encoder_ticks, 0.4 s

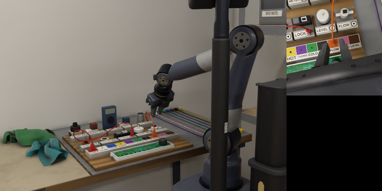R joints -20 -7 116 -28 46 36, 398 39 151, 53 -18 -83, -7 -98 17, 25. Torso joints 424. Base. Camera -724 911 547, 79 -57 -22, -59 -81 -3
1825,1967,3371,1726,2576,2457,25,424,0,0,2048

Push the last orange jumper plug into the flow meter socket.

1928,2051,3219,1761,2627,2060,34,424,0,0,2048
